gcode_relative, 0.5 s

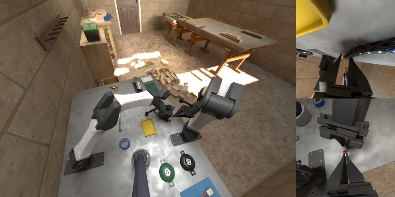R 189 -265 63, 6 66 -75, 100 -8 1, 3. L 198 -218 14, -42 -55 -72, 84 -54 -7, 24. Camera -86 -18 640, 62 -15 -77, -23 -97 0

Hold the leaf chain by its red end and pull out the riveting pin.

T1 G91 G1 X10.0 Y-11.4 Z2.8 A-0.9 B0.0 C2.3 S0.0
T2 G91 G1 X2.6 Y12.2 Z23.3 A7.7 B-1.0 C10.4 S29.7
